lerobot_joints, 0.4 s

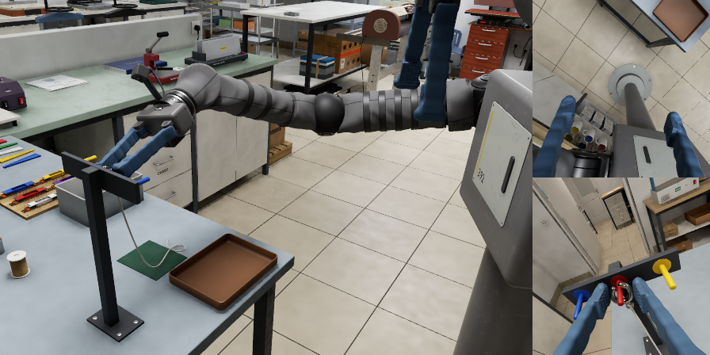R joints 75 12 -56 64 -98 55 -34, 737 117 301, 35 87 -34, 86 -44 -25, 33. L joints 138 43 -81 112 -96 145 -153, 293 173 477, 0 0 -100, 5 -100 0, 124. Camera 414 756 631, 10 -89 -44, -99 -13 4
{"right_j1.pos": 75.2, "right_j2.pos": 12.3, "right_j3.pos": -56.2, "right_j4.pos": 63.8, "right_j5.pos": -98.2, "right_j6.pos": 54.9, "right_j7.pos": -33.8, "right_grip.pos": 27, "left_j1.pos": 138.0, "left_j2.pos": 43.1, "left_j3.pos": -81.3, "left_j4.pos": 111.6, "left_j5.pos": -96.2, "left_j6.pos": 144.6, "left_j7.pos": -153.2, "left_grip.pos": 100}

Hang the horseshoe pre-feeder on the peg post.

{"right_j1.pos": 75.2, "right_j2.pos": 12.3, "right_j3.pos": -56.2, "right_j4.pos": 63.8, "right_j5.pos": -98.2, "right_j6.pos": 54.9, "right_j7.pos": -33.8, "right_grip.pos": 43, "left_j1.pos": 138.0, "left_j2.pos": 43.1, "left_j3.pos": -81.3, "left_j4.pos": 111.6, "left_j5.pos": -96.2, "left_j6.pos": 144.6, "left_j7.pos": -153.2, "left_grip.pos": 100}
